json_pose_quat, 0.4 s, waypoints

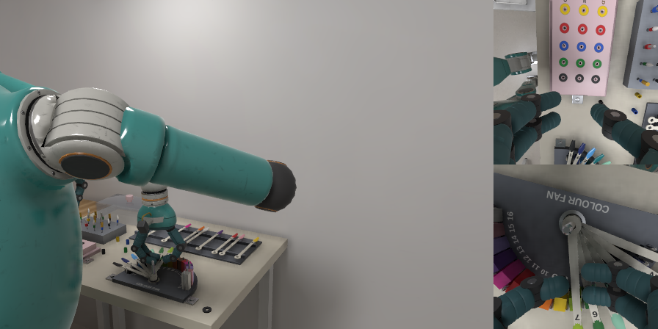R 323 -174 32, -1 -5 -100, -13 99 -5, 10, tips 0 -15 129, 12 13 131, -12 13 131. L 331 79 143, 0 1 -100, 99 -16 0, 29, tips 0 24 146, 12 -22 147, -12 -22 147. Base. Camera -436 -586 474, 94 25 -23, 26 -96 1
{"right": {"position": [0.323, -0.174, 0.032], "rotation": [0.009, 0.064, -0.998, 0.026], "gripper": 0.010, "thumb": [0.000, -0.015, 0.129], "index": [0.012, 0.013, 0.131], "middle": [-0.012, 0.013, 0.131]}, "left": {"position": [0.331, 0.079, 0.143], "rotation": [0.002, -0.763, -0.646, -0.004], "gripper": 0.029, "thumb": [0.000, 0.024, 0.146], "index": [0.012, -0.022, 0.147], "middle": [-0.012, -0.022, 0.147]}, "base": [0.000, 0.000, 0.000]}

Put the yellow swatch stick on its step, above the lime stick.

{"right": {"position": [0.348, -0.200, 0.063], "rotation": [0.007, 0.027, -0.999, 0.022], "gripper": 0.005, "thumb": [0.000, -0.011, 0.129], "index": [0.012, 0.011, 0.130], "middle": [-0.012, 0.011, 0.130]}, "left": {"thumb": [0.000, 0.024, 0.145]}}
